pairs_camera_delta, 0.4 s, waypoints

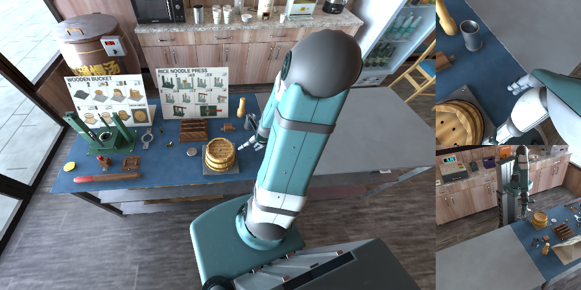R 150 12 828, -54 45 71, 79 -4 62, 96, tips 15 -11 123, 21 103 125, 4 104 126. Base. Head -19 56. Camera 835, 0 -56 -83

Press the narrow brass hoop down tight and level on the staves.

position x=+12 y=-73 z=+6 rotation rx=+19.4 ry=-1.9 rz=-33.5 thumb thumb_x=+0 thumb_y=-1 thumb_z=+0 index index_x=+0 index_y=+3 index_z=-1 middle middle_x=+0 middle_y=+2 middle_z=+0 | head pan=+0.1 tilt=+0.0
